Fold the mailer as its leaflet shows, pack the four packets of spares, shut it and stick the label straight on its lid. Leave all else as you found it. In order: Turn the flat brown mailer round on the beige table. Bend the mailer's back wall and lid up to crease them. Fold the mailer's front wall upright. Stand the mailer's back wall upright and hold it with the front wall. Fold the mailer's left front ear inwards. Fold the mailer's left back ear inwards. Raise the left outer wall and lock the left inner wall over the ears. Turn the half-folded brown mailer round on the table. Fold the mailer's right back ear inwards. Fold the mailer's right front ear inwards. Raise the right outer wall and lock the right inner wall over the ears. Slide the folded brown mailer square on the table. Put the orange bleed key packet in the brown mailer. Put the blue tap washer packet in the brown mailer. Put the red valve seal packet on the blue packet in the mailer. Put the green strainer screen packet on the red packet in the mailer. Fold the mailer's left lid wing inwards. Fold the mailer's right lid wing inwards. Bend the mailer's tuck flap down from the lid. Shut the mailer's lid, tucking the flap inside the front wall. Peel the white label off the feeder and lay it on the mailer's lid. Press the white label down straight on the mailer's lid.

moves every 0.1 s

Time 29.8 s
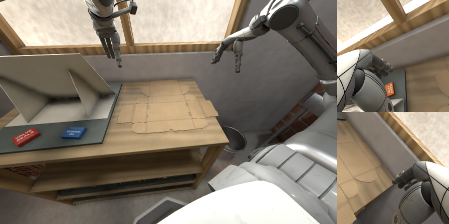C544 R566544379500600500451500587104t509490633i525612635m507613635r489613631e636544312 L450537378500600500550500413104t509510633i525388635m506387635r489387631e409498287 E470543

R500499498 L500499498
R500497498 L500498498
R500494499e500494500 L500494499e502496502
R499488499e500488500 L500488499e502491502
R499483498e500483500 L500483498e501485502
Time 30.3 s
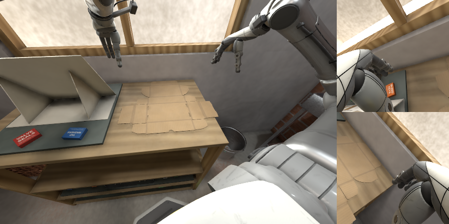C544 R566544379500600500451500587104t509490633i525612635m507613635r489613631e636544312 L450537378500600500550500413104t509510633i525388635m506387635r489387631e409498287 E470543

R500479498e500480500 L499479498e501481501
R500474499e500476500 L499474498e502478501
R500472499e499474501 L500472498e503478501
R499472498e499474501 L500473499e503478501
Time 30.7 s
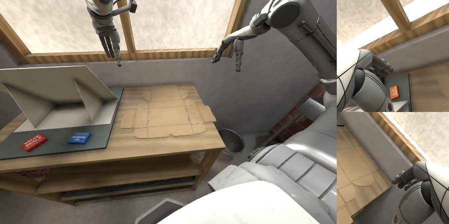C544 R567543379500600500451500587104t509490633i525612635m507613635r489613631e636543312 L450536377500600500550500413104t509510633i525388635m506387635r489387631e409498287 E470543

R499475498e500476500 L500476499e502479502
R499476498e500476500 L499476499e502478502
R500476499e500476500 L499476498e502478501
R500477499e500478500 L499477498e502480501
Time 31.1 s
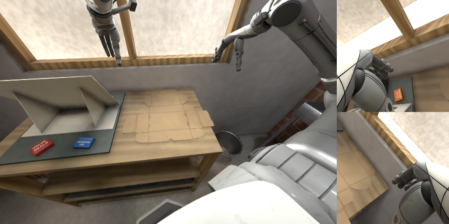C544 R566542378500600500451500587104t509490633i525612635m507613635r489613631e636543312 L450535378500600500550500413104t509510633i525388635m506387635r489387631e410497286 E470543

R500479498e500480500 L500480498e502482502
R499480498e500480500 L500480499e501482502
R499478498e500478500 L500478499e501480502
R500476499e500476500 L500476498e501478502
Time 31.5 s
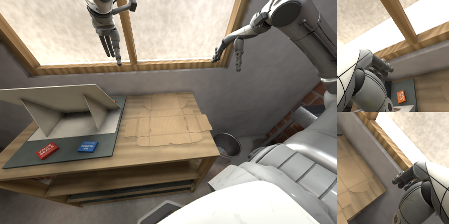C544 R566542378500600500451500587104t509490633i525612635m507613635r489613631e636542312 L450536378500600500550500413104t509510633i525388635m506387635r489387631e410496287 E470543

R500474498e500475500 L499475498e502477501
R500476498e500477500 L499477498e502479501
R499477498e500478500 L499478498e502480502
R499479499e500479500 L500479498e501481502
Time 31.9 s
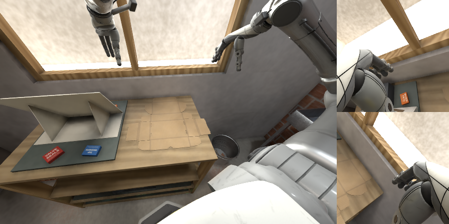C544 R566542378500600500451500587104t509490633i525612635m507613635r489613631e636543312 L450536378500600500550500413104t509510633i525388635m506387635r489387631e410497286 E470543

R500477499e500477500 L500477499e502479502
R500476498e500477500 L500476498e502479502
R500476498e500477500 L500476498e502479502
R499476498e500476500 L499476498e502479502
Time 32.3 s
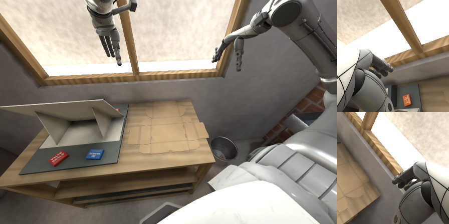C544 R567542378500600500451500587104t509490633i525612635m507613635r489613631e636543312 L450536377500600500550500413104t509510633i525388635m506387635r489387631e409498286 E470543

R499478498e500478500 L499478498e502480502
R499482498e500481499 L499482498e501482502
R500487498e501486499 L500488498e500486502
R500493498 L500493498
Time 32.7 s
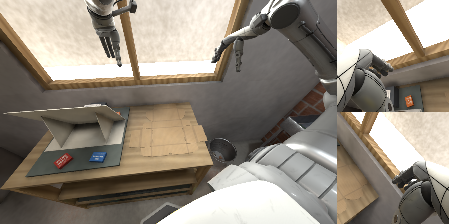C544 R566543378500600500451500587104t509490633i525612635m507613635r489613631e636543312 L450537377500600500550500413104t509510633i525388635m506387635r489387631e409497286 E470543

hold
hold
hold
hold
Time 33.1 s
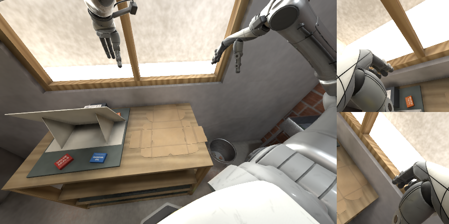C544 R566544378500600500451500587104t509490633i525612635m507613635r489613631e636544312 L450537377500600500550500413104t509510633i525388635m506387635r489387631e409498286 E470543

B499500499
B493497494
B481493485
B468489475
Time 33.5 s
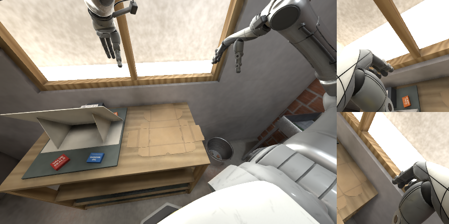C544 R567544378501600499451501587104t509490633i525612635m507613635r489613631e636544312 L451538377501600499550499413104t509510633i525388635m506387635r489387631e409498285 E470543

B456486466
B447483459
B440481455
L497500499 B438480452
